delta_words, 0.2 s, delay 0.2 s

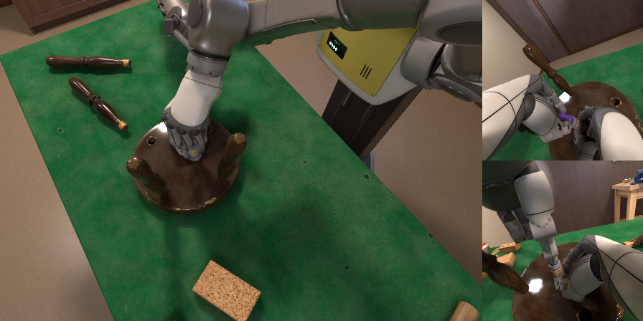R -78 596 339, 31 63 -71, -91 -1 -41, 3, tips 17 40 132, 18 69 135, 7 48 68, -11 46 60. L -79 533 331, 1 100 0, 37 0 93, 8, tips 16 -34 134, 18 -68 134, 7 -48 69, -11 -46 61. Camera 640, 3 88 47, 100 -4 0

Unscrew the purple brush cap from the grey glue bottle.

R down 11 near 1 tipaway 1 close 3t505538479i508454474m500500500r500499501 L left 2 down 1 tipaway 1 cw 50 tipleft 1 open 3t500502501i499499501m500501510r500503509
